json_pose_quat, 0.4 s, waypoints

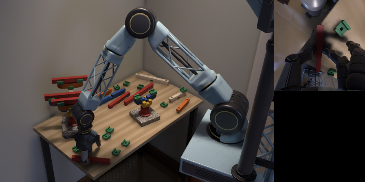R 630 199 28, 2 -8 -100, 34 -94 8, 15, tips 0 -21 175, 30 95 176, 0 17 178, -30 95 177. Camera -102 1186 1226, 36 -74 -56, -89 -45 1
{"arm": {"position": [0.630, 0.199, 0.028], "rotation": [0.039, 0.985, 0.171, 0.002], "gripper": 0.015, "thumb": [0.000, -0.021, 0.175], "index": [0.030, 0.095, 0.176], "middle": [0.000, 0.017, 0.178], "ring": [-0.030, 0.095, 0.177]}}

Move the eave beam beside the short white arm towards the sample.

{"arm": {"position": [0.630, 0.198, 0.034], "gripper": 0.023, "thumb": [0.000, -0.027, 0.175], "index": [0.030, 0.097, 0.175], "middle": [0.000, 0.023, 0.178], "ring": [-0.030, 0.097, 0.176]}}
